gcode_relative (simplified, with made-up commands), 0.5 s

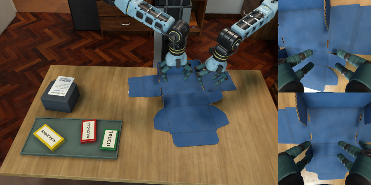R 511 -31 92, 0 3 -100, -9 100 3, 64, tips 19 -40 124, 19 40 124, -19 41 124, -19 -40 124. L 508 110 60, 2 -20 -98, -10 97 -21, 52, tips 19 35 118, 19 -34 117, -19 -35 118, -19 34 117. Base. Camera 1279 -147 802, -69 -4 -73, -3 100 -2

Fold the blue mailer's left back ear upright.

T1 G91 G1 X-26.8 Y12.0 Z-53.4 A-0.3 B0.3 C-0.2 S75.4
T1 M100 (thumb) 0.0 -4.7 4.6
T1 M100 (index) 0.0 2.8 3.3
T1 M100 (middle) 0.0 4.1 3.1
T1 M100 (ring) 0.0 -3.7 3.3
T2 G91 G1 X33.0 Y45.4 Z-24.2 A-8.3 B-0.8 C-0.1 S38.9
T2 M100 (thumb) 0.0 -7.9 -7.4
T2 M100 (index) 0.0 5.6 -7.0
T2 M100 (middle) 0.0 6.2 -7.1
T2 M100 (ring) 0.0 -6.4 -6.7
